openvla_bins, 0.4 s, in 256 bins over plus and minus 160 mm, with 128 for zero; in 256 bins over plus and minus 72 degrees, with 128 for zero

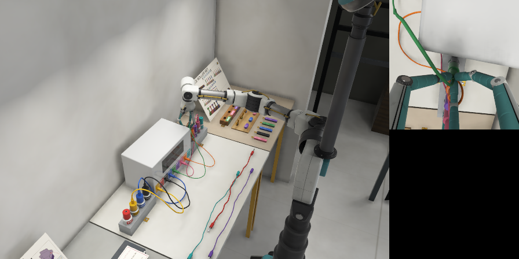R -39 -8 2126, -1 79 62, -65 -47 59, 4, tips 0 -11 200, 7 3 199, -6 3 199. Base. Camera 2341, 0 -79 -62

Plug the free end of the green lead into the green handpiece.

128 130 129 128 128 128 0 128 125 129 130 130 130 124 130 130 128 128 128
